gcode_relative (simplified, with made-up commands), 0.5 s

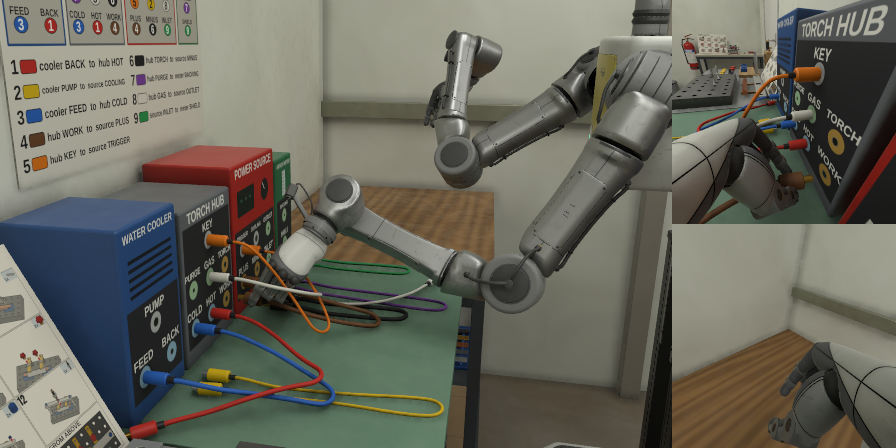R 504 -442 293, 37 21 -91, 43 -90 -3, 18, tips 15 27 134, 16 75 136, 7 47 80, -11 43 71. L 719 381 68, 58 0 -82, 3 -100 2, 6, tips 16 -34 134, 19 -65 136, 7 -48 67, -11 -47 60. Base. Camera 330 1410 507, 23 -94 -27, -97 -23 0

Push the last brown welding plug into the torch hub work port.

T1 G91 G1 X0.0 Y-0.2 Z-0.1
T2 G91 G1 X6.5 Y0.6 Z-1.5 A0.3 B0.0 C-0.8 S0.0
T2 M100 (thumb) 1.5 -9.0 -7.0
T2 M100 (index) 2.0 9.0 -7.6
